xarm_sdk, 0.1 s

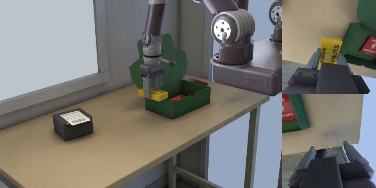R 296 -239 928, 2 0 -100, 0 -100 0, 94. L 422 173 909, 0 1 -100, 7 -100 -1, 54. Base. Camera -543 1196 1426, 67 -66 -35, -71 -70 -3
right.set_servo_cartesian([296.4, -239.2, 927.7, 180.0, -1.3, 0.2])
right.set_gripper_position(850)
left.set_servo_cartesian([421.5, 172.6, 908.8, -179.4, 0.1, 4.0])
left.set_gripper_position(489)
base.move(0.0, 0.0, 0.0)

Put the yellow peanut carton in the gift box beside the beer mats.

right.set_servo_cartesian([296.7, -239.1, 927.8, 180.0, -1.3, 0.2])
left.set_servo_cartesian([437.0, 109.9, 907.5, -179.9, 0.0, 1.0])
left.set_gripper_position(467)
base.move(0.0, -0.1, 0.0)
